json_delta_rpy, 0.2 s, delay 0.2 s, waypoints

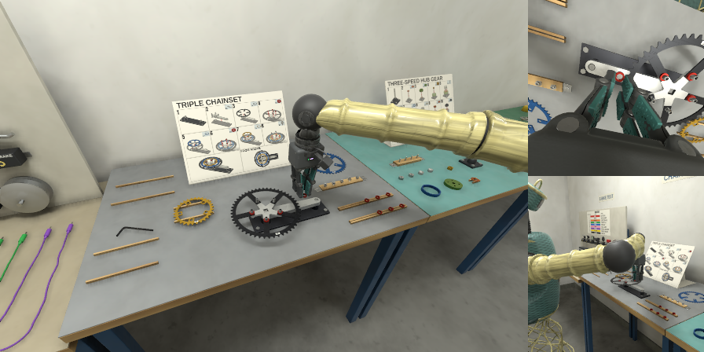R 678 -78 949, 0 -1 -100, -38 92 -1, 14. Base. Camera 138 4 1383, 81 5 -59, 6 -100 0

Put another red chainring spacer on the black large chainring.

{"arm": {"position": {"x": 3.1, "y": 55.2, "z": -0.1}, "rotation": {"roll": 0.3, "pitch": -0.1, "yaw": 0.7}, "grip": 0.08}}
